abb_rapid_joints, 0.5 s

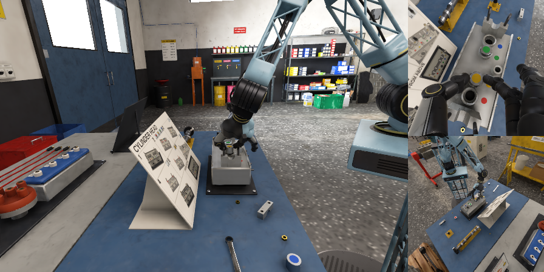R joints -19 32 32 123 -72 58 -130, 561 281 149, 47 -38 -80, -60 -80 3, 27, tips 0 -25 175, 30 95 175, 0 25 177, -30 95 175. Torso joints 548. Base. Camera 150 944 465, 60 -73 -33, -78 -62 -3
MoveAbsJ [-19.3,31.8,32.3,122.6,-71.7,57.9,-129.7], vmax, fine, tool0;
g_MoveTo 26.5;
Set_thumb [0.0,-25.0,175.2];
Set_index [30.3,95.2,175.4];
Set_middle [0.0,24.9,177.3];
Set_ring [-30.3,95.2,175.4];
Set_torso [548.4];
Set_base [0.0,0.0,0.0];

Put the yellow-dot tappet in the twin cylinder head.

MoveAbsJ [-20.0,33.3,31.5,122.7,-73.2,57.5,-127.9], vmax, fine, tool0;
g_MoveTo 11.6;
Set_thumb [0.0,-16.8,172.4];
Set_index [30.3,94.9,175.5];
Set_middle [0.0,11.1,173.0];
Set_ring [-30.3,94.9,175.6];
